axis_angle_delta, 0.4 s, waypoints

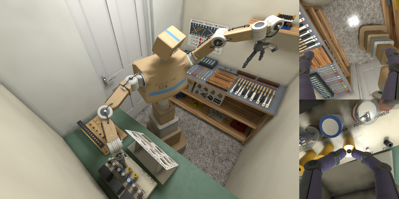R 355 -558 138, -1 0 -100, -100 7 1, 8, tips 0 -13 145, 0 11 145. L 386 439 647, 0 0 -100, 0 -100 0, 126, tips 0 75 146, 0 -74 147. Base. Camera 798 -488 1227, -61 27 -74, 47 88 -7

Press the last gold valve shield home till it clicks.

right position: 0.0 0.1 -1.2; rotation: 0.61 0.72 0.31 0.3; gripper: 0.0; thumb: 0.0 -0.1 0.1; index: 0.0 0.1 0.2
left position: 0.2 -0.1 0.0; rotation: 0.23 0.96 -0.13 0.1
base: 0.0 0.0 0.0
